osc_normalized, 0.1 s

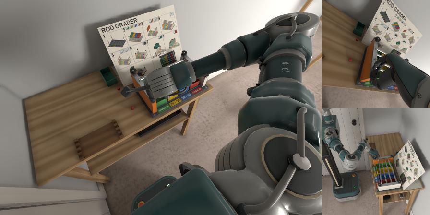R 435 -194 135, -1 0 -100, 96 -27 0, 27, tips 16 25 124, 23 66 125, 6 68 125, -10 40 58, -22 41 52. Base. Head -32 59. Camera 111 -40 630, 44 -27 -85, -53 -85 0

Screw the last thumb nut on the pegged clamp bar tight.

[0.000, 0.000, 0.000, 0.003, 0.000, 0.271, 0.36, 0.000, 0.000, 0.000, 0.000, 0.000, 0.000, 0.000, 0.000, 0.000, 0.000, 0.000, 0.000, 0.000, 0.000, 0.000, 0.000, 0.000, 0.000, 0.000, 0.000]
